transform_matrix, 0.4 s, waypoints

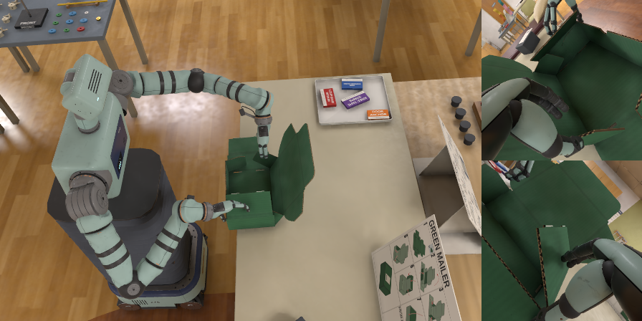R 474 -142 95, 37 11 -92, 89 24 39, 81, tips 12 -9 104, 18 86 105, 4 87 105. L 575 116 114, -3 0 -100, -9 100 0, 36, tips 12 -15 104, 18 -64 105, 3 -63 105. Base. Camera 660 -950 1519, -10 59 -80, 99 2 -11
right matrix: -0.264 0.890 0.372 0.474 0.964 0.242 0.106 -0.142 0.004 0.387 -0.922 0.095; gripper: 0.081; thumb: 0.012 -0.009 0.104; index: 0.018 0.086 0.105; middle: 0.004 0.087 0.105
left matrix: -0.996 -0.087 -0.033 0.575 -0.087 0.996 -0.005 0.116 0.033 -0.002 -0.999 0.114; gripper: 0.036; thumb: 0.012 -0.015 0.104; index: 0.018 -0.064 0.105; middle: 0.003 -0.063 0.105
base: 0.000 0.000 0.000

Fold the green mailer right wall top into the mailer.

right matrix: -0.269 0.892 0.364 0.474 0.963 0.249 0.102 -0.142 0.001 0.378 -0.926 0.094; gripper: 0.080; index: 0.019 0.084 0.105; middle: 0.003 0.088 0.105
left matrix: -0.993 -0.113 -0.026 0.569 -0.113 0.994 -0.005 0.128 0.027 -0.002 -1.000 0.077; thumb: 0.012 -0.014 0.104; middle: 0.003 -0.064 0.106
base: 0.000 0.000 -0.001
